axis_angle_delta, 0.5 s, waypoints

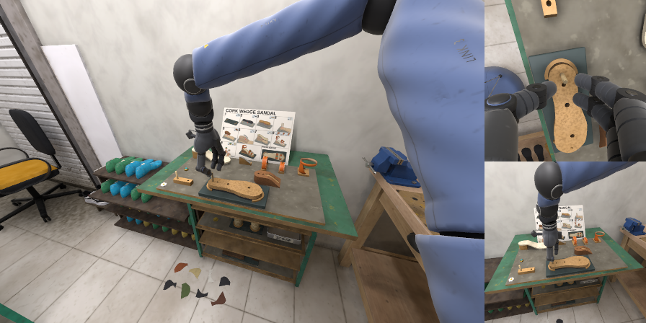R 711 12 120, 14 -5 -99, 78 -61 14, 23, tips 0 -24 176, 15 22 178, -15 22 178. Base. Head -9 30. Camera 145 -18 474, 85 -14 -50, -16 -99 0

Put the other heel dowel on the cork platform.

position: 1.9 4.2 2.2; rotation: 0.57 -0.81 0.12 16.2; gripper: 2.4; thumb: 0.0 0.0 0.0; index: 0.0 0.1 0.0; middle: 0.0 -0.1 0.0
base: 0.0 0.0 0.0
head: 0.1 0.1
